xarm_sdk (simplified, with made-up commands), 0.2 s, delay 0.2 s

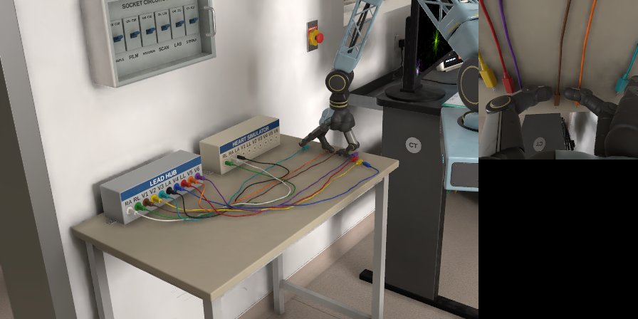R 492 -441 5, 5 -11 -99, 90 -43 9, 18, tips 0 -22 157, 30 125 157, 0 20 160, -30 124 157. Base. Camera 260 1490 799, 27 -88 -38, -96 -27 -6
arm.set_servo_cartesian([491.8, -440.9, 4.9, 174.8, 4.3, 64.1])
arm.set_gripper_position(102)
arm.move_thumb(0.0, -21.7, 157.3)
arm.move_index(30.3, 124.7, 157.0)
arm.move_middle(0.0, 19.8, 160.3)
arm.move_ring(-30.3, 124.3, 157.4)
base.move(0.0, 0.0, 0.0)

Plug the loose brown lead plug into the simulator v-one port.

arm.set_servo_cartesian([486.6, -449.4, 2.7, 174.7, 4.3, 64.1])
arm.set_gripper_position(108)
arm.move_thumb(0.0, -22.3, 157.9)
arm.move_index(30.3, 124.6, 157.1)
arm.move_middle(0.0, 20.0, 160.3)
arm.move_ring(-30.3, 123.8, 157.9)
base.move(-0.1, 0.0, 0.0)
